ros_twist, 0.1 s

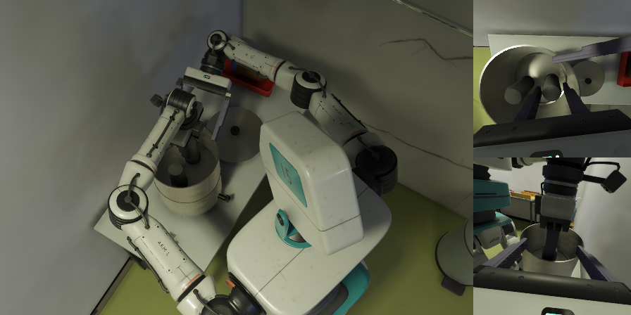R 510 -57 300, -44 84 -33, 89 47 0, 128. L 494 -33 251, 0 0 -100, 43 -90 0, 56. Base. Camera -65 289 1696, 28 -25 -93, -68 -73 -1

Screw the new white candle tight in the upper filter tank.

right_twist: {linear: {x: 0.000, y: 0.000, z: 0.000}, angular: {x: 0.00, y: 0.00, z: 0.00}}
right_gripper: {position: 0.128}
left_twist: {linear: {x: 0.005, y: -0.003, z: -0.001}, angular: {x: 0.04, y: -0.02, z: 2.04}}
left_gripper: {position: 0.056}
cmd_vel: {linear: {x: 0.000, y: 0.000}, angular: {z: 0.00}}
